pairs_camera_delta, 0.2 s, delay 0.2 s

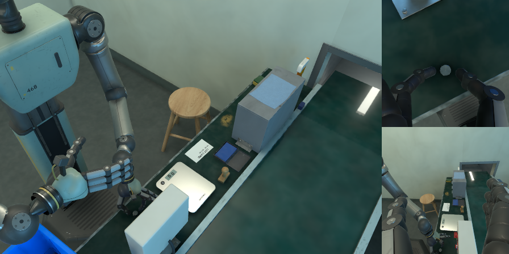R -214 67 783, 52 -52 67, 85 41 -34, 126, tips 0 -75 145, 23 74 147, 0 74 147, -23 74 147. L -229 336 1312, 12 90 43, -94 24 -24, 32, tips 0 26 145, 23 -101 130, 0 -23 146, -23 -102 129. Camera 1253, 3 -65 -76

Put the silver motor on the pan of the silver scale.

R: position x=+0 y=+0 z=+0 rotation rx=-0.1 ry=+0.0 rz=+0.0 | L: position x=-1 y=+7 z=+7 rotation rx=-0.4 ry=+0.1 rz=-0.1 grip=+1 thumb thumb_x=+0 thumb_y=+0 thumb_z=+1 index index_x=+0 index_y=-2 index_z=-1 middle middle_x=+0 middle_y=-1 middle_z=+1 ring ring_x=+0 ring_y=-1 ring_z=+0
